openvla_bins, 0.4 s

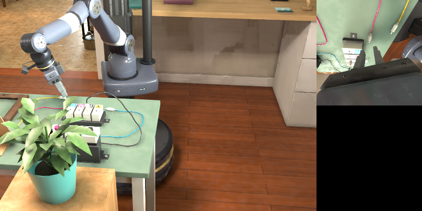R -367 -54 1416, 31 74 60, -36 -49 79, 26. Base. Camera 802, 0 -85 -53

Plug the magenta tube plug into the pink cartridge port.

107 140 145 140 212 109 61 128 128 128
